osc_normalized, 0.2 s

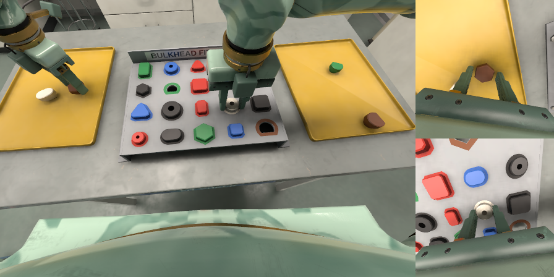R 406 -65 59, 1 1 -100, 5 -100 -1, 33. L 503 335 28, -1 0 -100, -53 -85 0, 48. Base. Head -2 66. Camera 188 -2 359, 41 -2 -91, -4 -100 0

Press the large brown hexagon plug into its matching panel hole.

[-0.004, -0.004, 0.047, 0.000, 0.000, 0.000, 1.00, 0.003, 0.000, 0.000, 0.000, 0.000, 0.000, 0.86, 0.000, 0.000, 0.000, 0.000, 0.000]
